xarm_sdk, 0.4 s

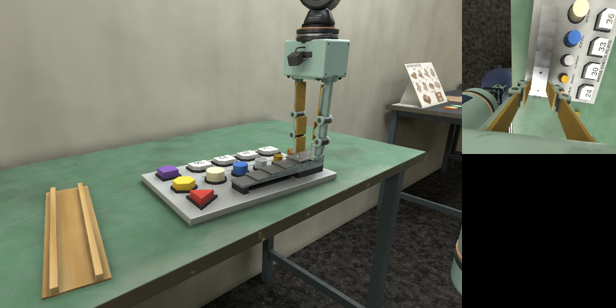R 295 -410 933, 1 0 -100, -5 -100 0, 43. Base. Camera 891 66 1153, -58 -76 -31, -79 61 0
arm.set_servo_cartesian([294.7, -410.4, 933.2, 180.0, -0.7, -2.8])
arm.set_gripper_position(209)
base.move(0.0, 0.0, 0.0)

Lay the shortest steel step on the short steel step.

arm.set_servo_cartesian([294.8, -410.4, 933.1, 180.0, -0.7, -2.8])
arm.set_gripper_position(263)
base.move(0.1, 0.1, 0.0)
